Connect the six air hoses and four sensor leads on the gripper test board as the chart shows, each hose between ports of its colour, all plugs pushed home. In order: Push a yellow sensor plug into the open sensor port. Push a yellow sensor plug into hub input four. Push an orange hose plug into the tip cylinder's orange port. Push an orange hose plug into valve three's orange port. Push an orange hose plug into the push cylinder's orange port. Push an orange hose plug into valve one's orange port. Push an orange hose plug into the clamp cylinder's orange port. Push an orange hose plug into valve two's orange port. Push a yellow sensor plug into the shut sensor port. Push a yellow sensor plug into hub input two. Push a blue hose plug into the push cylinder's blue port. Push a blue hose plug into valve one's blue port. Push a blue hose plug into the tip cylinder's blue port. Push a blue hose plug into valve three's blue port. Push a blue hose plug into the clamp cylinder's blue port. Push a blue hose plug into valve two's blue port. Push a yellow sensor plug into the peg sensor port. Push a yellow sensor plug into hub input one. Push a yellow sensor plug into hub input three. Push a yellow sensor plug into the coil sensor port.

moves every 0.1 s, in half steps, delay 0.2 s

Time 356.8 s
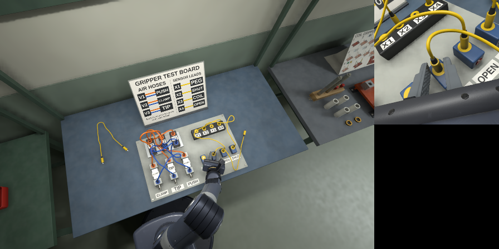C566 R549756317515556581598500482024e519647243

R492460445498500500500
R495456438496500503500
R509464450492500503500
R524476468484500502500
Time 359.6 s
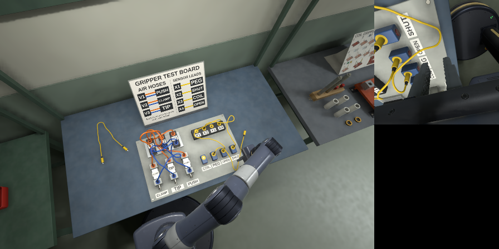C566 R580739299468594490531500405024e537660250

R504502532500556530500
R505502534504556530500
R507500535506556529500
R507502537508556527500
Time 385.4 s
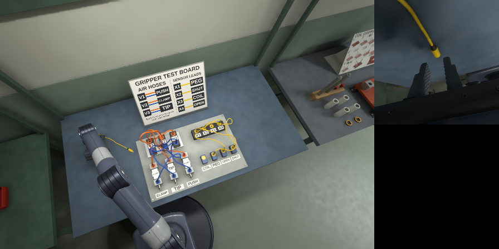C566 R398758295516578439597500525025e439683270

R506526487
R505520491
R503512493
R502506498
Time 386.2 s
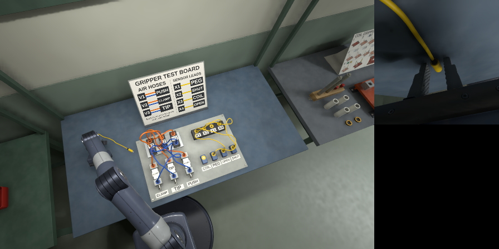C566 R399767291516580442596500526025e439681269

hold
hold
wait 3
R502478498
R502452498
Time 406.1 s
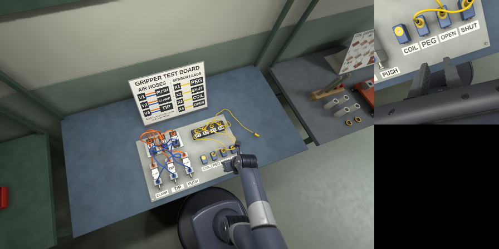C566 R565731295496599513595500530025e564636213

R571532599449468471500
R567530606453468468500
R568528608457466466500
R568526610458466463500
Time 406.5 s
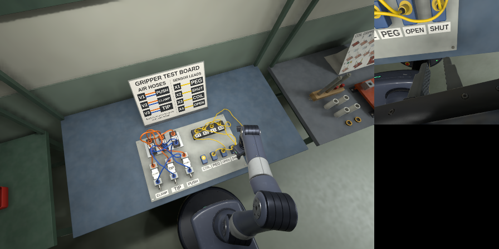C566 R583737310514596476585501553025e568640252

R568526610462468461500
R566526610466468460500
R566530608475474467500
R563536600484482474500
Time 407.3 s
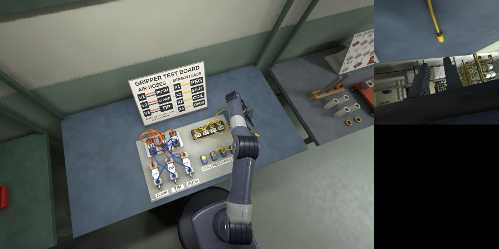C566 R610750354562562452560501580025e569682304

R507516491
hold
hold
R507506493502500502500
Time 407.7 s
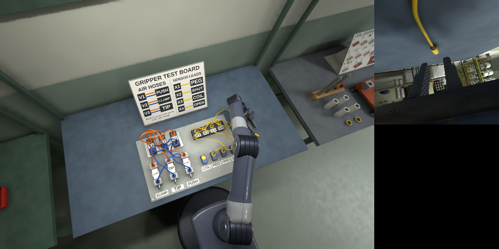C566 R614757354564561453560500580025e571686306

R516514486
R524522481503500504500
R527526478503500504500
R524524481
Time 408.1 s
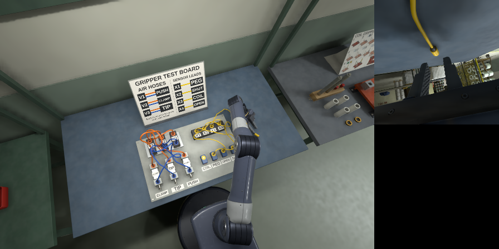C566 R616758352564562453559499580025e572685305

R516522486
R511518490
R505514493
R501508496500500502500
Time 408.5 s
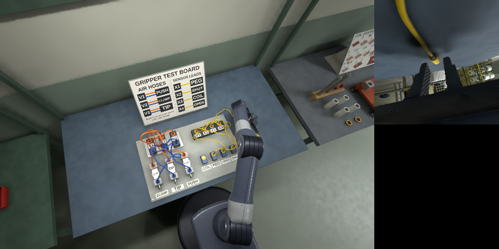C566 R621764349563563454559500580025e575684304

R500502498
hold
R500498498500500500475
hold
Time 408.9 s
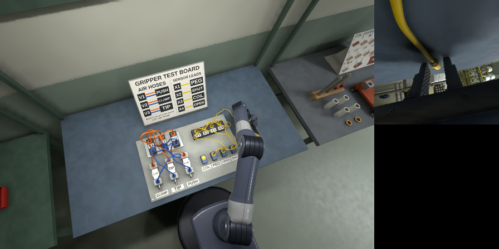C566 R621766348562563454560500580025e576685305

hold
hold
hold
hold
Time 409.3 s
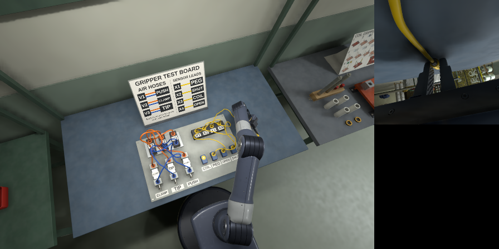C566 R621766348562563454560500580012e576685305

hold
R500476498
R499452496
R490430487
R478420471503500504500
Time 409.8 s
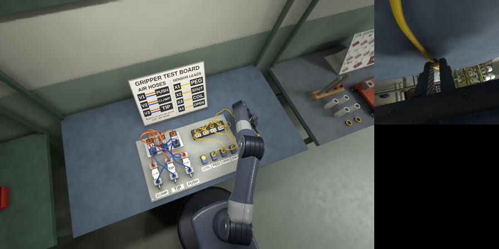C566 R621763348562563454559500580012e575684304

R456424446515498518500
R437438424525496533500
R426456418530496544500
R422468418534494552500
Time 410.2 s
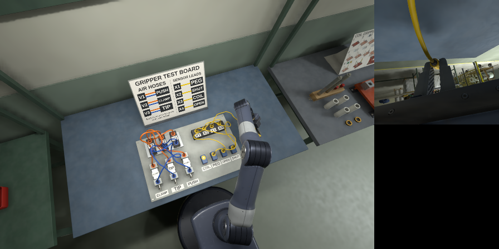C566 R614748339557572460558499581012e573668294

R418472419534494554500
R410472420536494555500
R399476431534494558500
R391480445532492556500
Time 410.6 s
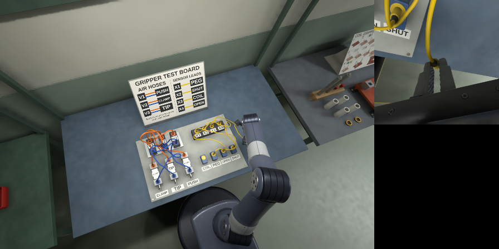C566 R597741321527595484554500584012e571645264

R380488462532492556500
R372492478532492558500
R374498494530492556500
R377502503528494555500
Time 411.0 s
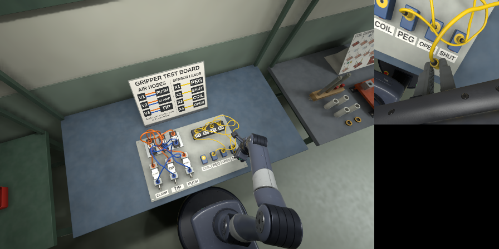C566 R572738310486599509549499587012e567636237

R380512507523494547500
R388522506519496538500
R416540504512498525500
R450552503
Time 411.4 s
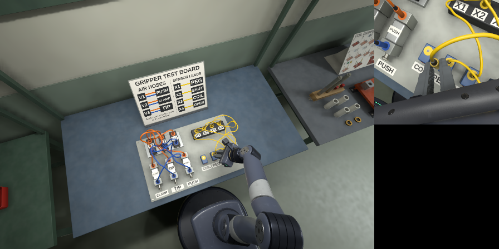C566 R545740310451584524544500590012e566636233

R476550503
R494536501
R500520500
hold
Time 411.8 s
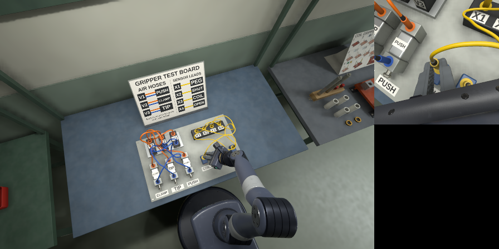C566 R535749311444579527544500590012e566637242

hold
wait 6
R500502498
R499506496502500502500
R499510496
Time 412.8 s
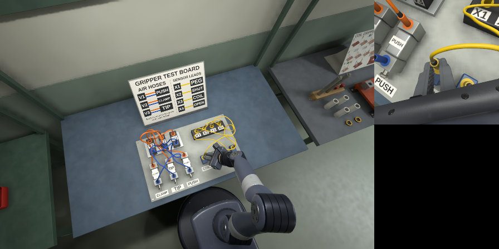C566 R535751311444579527544500590012e566638245

R501510496500500502500
R502510498
R502512500
R500512500
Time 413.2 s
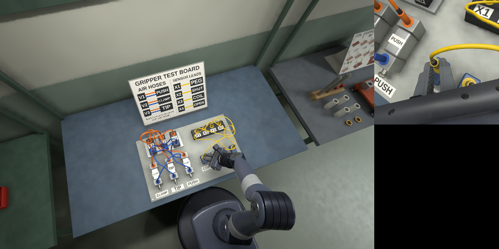C566 R535753310443578528544500590012e566638247

R500510500
R500512500
hold
hold
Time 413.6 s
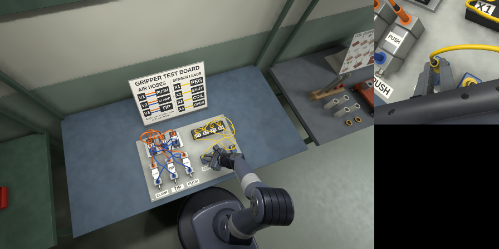C566 R535755310443577528544500590012e566639249

hold
hold
R500510500
R500516500
R500520500
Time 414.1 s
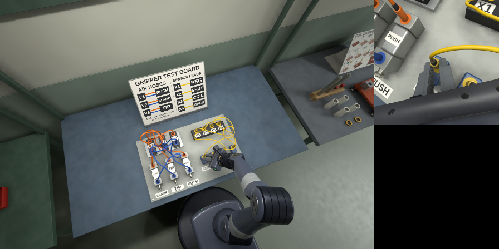C566 R535755310443577528544500590012e566639250

R500520500
hold
hold
R500510500
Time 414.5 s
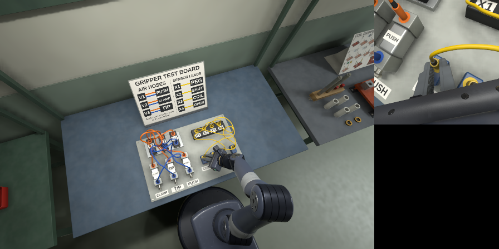C566 R535757310442577528544500590012e566640252

R500504500497500496513
hold
hold
hold
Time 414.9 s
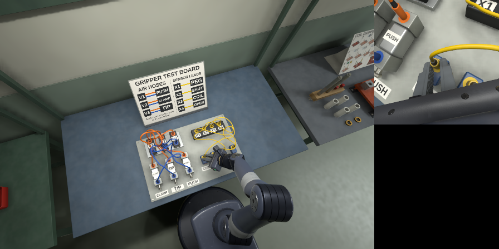C566 R535757310442577528544500590018e566640252

hold
hold
R513482492
R526462486
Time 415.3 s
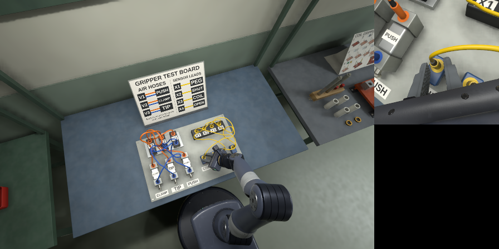C566 R535757310443578527544500590025e566640252

R542444480
R553434474
R572432464
R588434453500500500535
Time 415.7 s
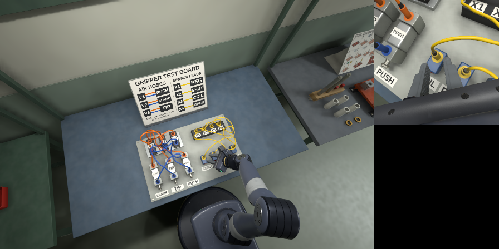C566 R542748307443578527544500590025e567637242

R594438448
R592444449
R579456457
R566464464
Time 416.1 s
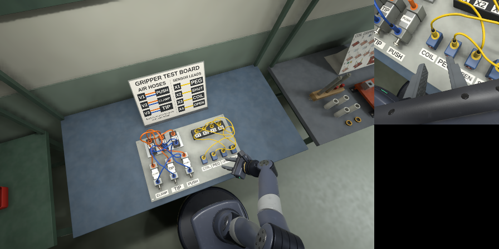C566 R560734297443578528544500590038e565635224

R545474475
R530482486500498500500
R513492494
hold
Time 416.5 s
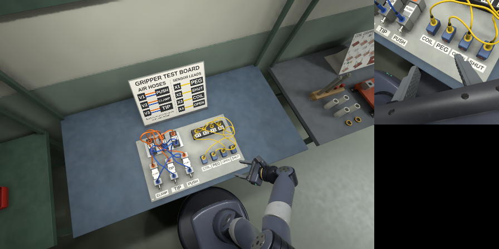C566 R573727290444578528544500590060e561635220

hold
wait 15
R500500502
hold
hold
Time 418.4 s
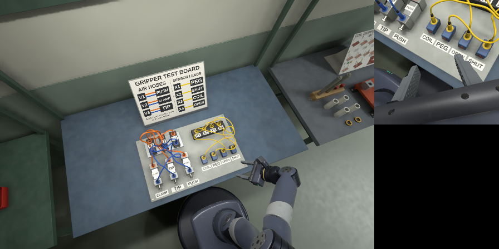C566 R574726289443578527543500590060e561635220

done
